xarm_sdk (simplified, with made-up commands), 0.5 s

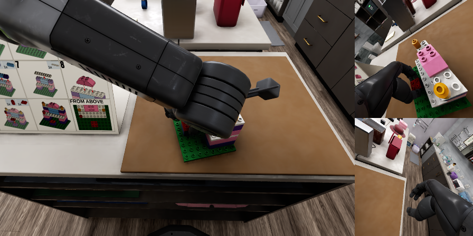R 479 -287 314, 0 0 -100, 94 -35 0, 27, tips 15 25 125, 24 67 125, 6 68 126, -10 40 66, -22 39 59. L 411 -16 42, 0 -1 -100, -95 -32 0, 25, tips 15 -26 124, 25 -66 125, 7 -67 125, -10 -43 56, -22 -42 51. Base. Head 2 42. Camera 168 2 386, 60 3 -80, 3 -100 -1
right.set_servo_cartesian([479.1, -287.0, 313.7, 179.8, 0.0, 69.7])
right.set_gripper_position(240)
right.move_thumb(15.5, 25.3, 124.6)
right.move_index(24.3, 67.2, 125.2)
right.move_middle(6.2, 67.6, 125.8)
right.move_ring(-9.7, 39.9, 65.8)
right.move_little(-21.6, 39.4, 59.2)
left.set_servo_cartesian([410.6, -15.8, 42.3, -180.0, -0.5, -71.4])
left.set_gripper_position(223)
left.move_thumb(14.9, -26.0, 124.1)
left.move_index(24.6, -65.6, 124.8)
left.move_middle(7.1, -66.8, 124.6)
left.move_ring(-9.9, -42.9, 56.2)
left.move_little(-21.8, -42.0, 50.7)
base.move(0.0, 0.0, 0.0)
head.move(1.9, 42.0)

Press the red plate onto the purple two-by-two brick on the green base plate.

right.set_servo_cartesian([480.0, -287.3, 313.4, 179.8, 0.0, 69.7])
right.set_gripper_position(244)
right.move_thumb(15.6, 24.6, 124.6)
right.move_index(24.3, 67.3, 125.2)
right.move_ring(-9.8, 39.8, 65.8)
right.move_little(-21.4, 39.4, 58.5)
left.set_servo_cartesian([410.7, -16.1, 41.7, -179.8, -0.6, -71.2])
left.set_gripper_position(113)
left.move_thumb(15.3, -25.3, 124.1)
left.move_index(24.5, -65.6, 124.8)
left.move_ring(-10.1, -42.3, 56.0)
left.move_little(-21.5, -42.0, 50.6)
head.move(2.0, 42.0)
